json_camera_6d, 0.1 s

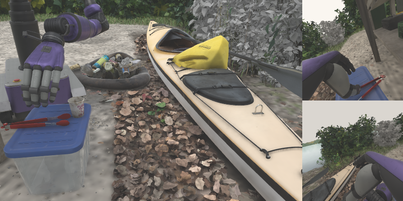R -354 -546 1011, 73 46 50, 44 24 -86, 168, tips 26 -19 216, 37 183 218, 7 183 219, -22 184 213, -49 181 180. L -475 -9 950, -17 96 23, -14 -25 96, 66, tips 26 -36 217, 37 -128 219, 7 -128 219, -22 -129 213, -48 -132 191. Camera 778, 0 -90 -43
{"right": {"position": [-0.354, -0.546, 1.011], "rotation": [0.519, -0.855, 0.027, 0.443, 0.241, -0.863], "gripper": 0.168, "thumb": [0.026, -0.019, 0.216], "index": [0.037, 0.183, 0.218], "middle": [0.007, 0.183, 0.219], "ring": [-0.022, 0.184, 0.213], "little": [-0.049, 0.181, 0.180]}, "left": {"position": [-0.475, -0.009, 0.950], "rotation": [-0.976, -0.127, -0.176, -0.140, -0.249, 0.958], "gripper": 0.066, "thumb": [0.026, -0.036, 0.217], "index": [0.037, -0.128, 0.219], "middle": [0.007, -0.128, 0.219], "ring": [-0.022, -0.129, 0.213], "little": [-0.048, -0.132, 0.191]}}

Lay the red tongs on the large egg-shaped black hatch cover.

{"right": {"position": [-0.354, -0.546, 1.011], "rotation": [0.519, -0.855, 0.028, 0.443, 0.241, -0.863], "gripper": 0.168, "thumb": [0.026, -0.018, 0.216], "index": [0.037, 0.182, 0.218], "middle": [0.007, 0.183, 0.219], "ring": [-0.022, 0.184, 0.213], "little": [-0.049, 0.181, 0.180]}, "left": {"position": [-0.476, 0.000, 0.955], "rotation": [-0.972, -0.124, -0.197, -0.159, -0.267, 0.951], "gripper": 0.066, "thumb": [0.026, -0.036, 0.218], "index": [0.037, -0.128, 0.219], "middle": [0.007, -0.128, 0.219], "ring": [-0.022, -0.129, 0.213], "little": [-0.048, -0.133, 0.191]}}
